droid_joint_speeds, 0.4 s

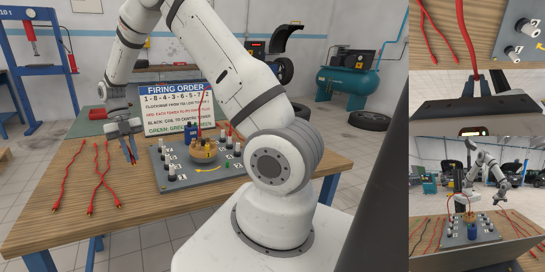R joints 1 39 99 7 69 18, 515 18 136, -45 12 -88, -37 -93 6, 13. Torso joints 527. Base. Camera -31 344 475, 56 -72 -40, -79 -61 0

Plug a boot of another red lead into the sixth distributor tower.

[-0.20, -0.58, 0.39, -0.37, -0.40, 0.32, 1.00, 0.000, 0.000, 0.000, 0.000]
